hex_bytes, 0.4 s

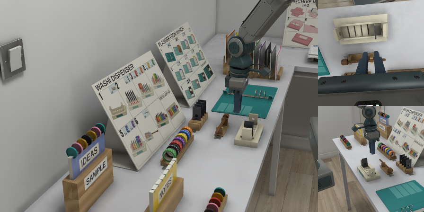R 266 619 1461, 0 100 1, -35 1 -94, 13. Camera 1515, 0 38 92, 100 1 0

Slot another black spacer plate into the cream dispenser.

3C16A57FB7EF7F081EE24
